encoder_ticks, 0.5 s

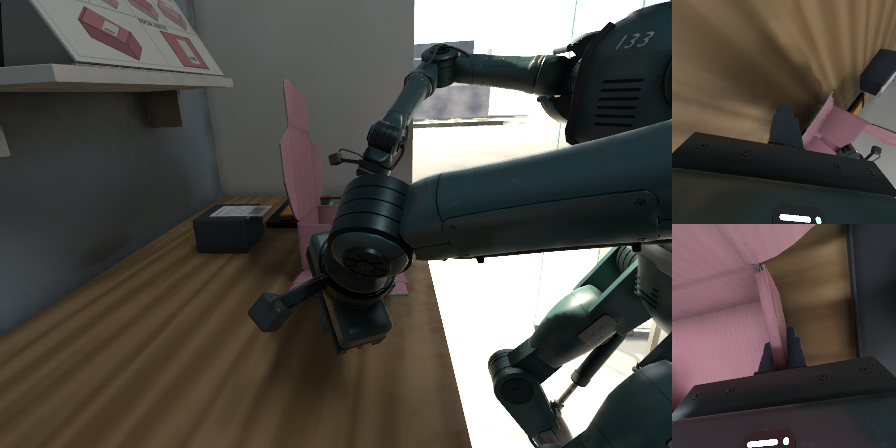R joints 103 27 -124 98 -105 43 -102, 540 -89 24, 39 18 -90, 6 -98 -17, 9. L joints 86 67 -102 89 -57 47 -146, 524 293 48, 29 -57 -77, 36 -67 64, 0. Torso joints 348. Base. Camera 453 685 303, 14 -94 -32, -99 -13 -5
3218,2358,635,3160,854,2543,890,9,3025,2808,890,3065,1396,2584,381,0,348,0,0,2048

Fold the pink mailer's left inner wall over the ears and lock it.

3220,2305,632,3142,840,2616,906,0,3116,2794,883,3139,1365,2601,503,18,348,0,0,2048
